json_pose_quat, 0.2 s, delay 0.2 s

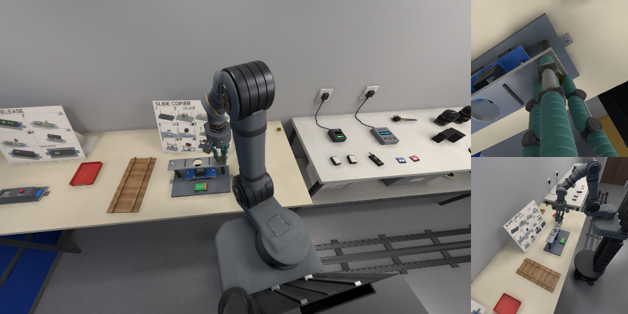R 458 114 153, 0 0 -100, 7 -100 0, 28. Base. Head -13 54. Camera 12 151 761, 58 -14 -80, -23 -97 0
{"arm": {"position": [0.458, 0.114, 0.153], "rotation": [0.001, 0.999, 0.035, -0.002], "gripper": 0.028}, "base": [0.000, 0.000, 0.000], "head": [-0.233, 0.935]}

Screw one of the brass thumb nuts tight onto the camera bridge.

{"arm": {"position": [0.457, 0.115, 0.153], "rotation": [0.001, 0.924, -0.383, -0.002], "gripper": 0.023}}
